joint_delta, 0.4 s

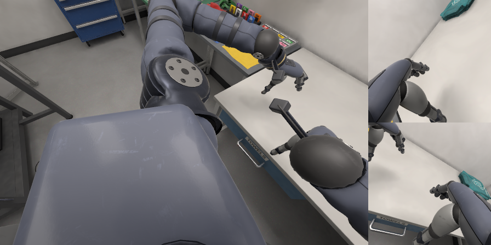R joints 84 0 -87 120 39 -101 102, 388 135 1004, 15 14 -98, 96 21 18, 96, tips 15 -12 123, 21 106 124, 4 106 125, -13 107 122, -28 104 102. L joints 66 90 -75 125 55 -38 40, 490 350 973, 24 -5 -97, -95 20 -24, 96, tips 15 12 123, 21 -106 124, 4 -107 126, -13 -107 122, -28 -104 102. Torso joints 679. Base. Head 80 62. Camera 58 64 1372, 8 46 -88, 98 -17 0

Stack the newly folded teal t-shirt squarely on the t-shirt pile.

R500500500501500499501500t500500500i500500500m500500499r500500500l500499500 L500501500501501500500500t500500500i500500500m500500500r500500500l499499500 B488500500
